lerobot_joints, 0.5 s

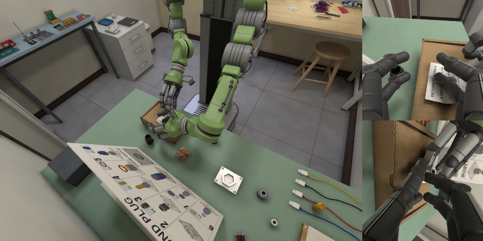R joints -39 -34 65 76 -9 -68 51, 534 44 100, 80 15 -58, 56 11 82, 0, tips 39 1 149, 18 8 147, -18 8 147, -18 -8 147. L joints 9 25 35 28 100 -116 34, 621 61 90, 3 -88 -47, -100 -4 0, 40, tips 18 28 147, 18 -28 147, -18 -28 146, -18 28 146. Torso joints 657. Base. Camera 876 396 626, -46 -39 -80, -55 83 -8
{"right_j1.pos": -39.1, "right_j2.pos": -34.4, "right_j3.pos": 64.5, "right_j4.pos": 75.6, "right_j5.pos": -9.2, "right_j6.pos": -67.8, "right_j7.pos": 51.4, "right_grip.pos": 0, "right_thumb_x.pos": 39.2, "right_thumb_y.pos": 1.1, "right_thumb_z.pos": 148.7, "right_index_x.pos": 18.4, "right_index_y.pos": 7.9, "right_index_z.pos": 146.9, "right_middle_x.pos": -18.4, "right_middle_y.pos": 8.1, "right_middle_z.pos": 147.0, "right_ring_x.pos": -18.4, "right_ring_y.pos": -8.0, "right_ring_z.pos": 147.0, "left_j1.pos": 9.0, "left_j2.pos": 25.1, "left_j3.pos": 34.8, "left_j4.pos": 27.7, "left_j5.pos": 100.5, "left_j6.pos": -116.4, "left_j7.pos": 33.8, "left_grip.pos": 32, "left_thumb_x.pos": 18.0, "left_thumb_y.pos": 28.1, "left_thumb_z.pos": 146.6, "left_index_x.pos": 18.4, "left_index_y.pos": -28.3, "left_index_z.pos": 146.6, "left_middle_x.pos": -18.4, "left_middle_y.pos": -27.6, "left_middle_z.pos": 146.2, "left_ring_x.pos": -18.4, "left_ring_y.pos": 28.3, "left_ring_z.pos": 146.3, "t1.pos": 657.1, "forward.pos": 0.0, "left.pos": 0.0, "turn_left.pos": 0.0}

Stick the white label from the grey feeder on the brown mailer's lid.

{"right_j1.pos": -38.9, "right_j2.pos": -34.3, "right_j3.pos": 64.5, "right_j4.pos": 75.5, "right_j5.pos": -9.0, "right_j6.pos": -67.7, "right_j7.pos": 51.2, "right_grip.pos": 0, "right_thumb_x.pos": 39.2, "right_thumb_y.pos": -1.6, "right_thumb_z.pos": 149.8, "right_index_x.pos": 18.4, "right_index_y.pos": 11.7, "right_index_z.pos": 147.1, "right_middle_x.pos": -18.4, "right_middle_y.pos": 11.7, "right_middle_z.pos": 147.0, "right_ring_x.pos": -18.4, "right_ring_y.pos": -11.6, "right_ring_z.pos": 146.9, "left_j1.pos": 8.9, "left_j2.pos": 25.1, "left_j3.pos": 34.3, "left_j4.pos": 27.8, "left_j5.pos": 99.9, "left_j6.pos": -116.0, "left_j7.pos": 32.9, "left_grip.pos": 33, "left_thumb_x.pos": 18.1, "left_thumb_y.pos": 28.3, "left_thumb_z.pos": 146.6, "left_index_x.pos": 18.4, "left_index_y.pos": -28.9, "left_index_z.pos": 147.3, "left_middle_x.pos": -18.4, "left_middle_y.pos": -27.8, "left_middle_z.pos": 146.3, "left_ring_x.pos": -18.4, "left_ring_y.pos": 28.0, "left_ring_z.pos": 147.0, "t1.pos": 656.7, "forward.pos": -0.1, "left.pos": 0.0, "turn_left.pos": 0.0}
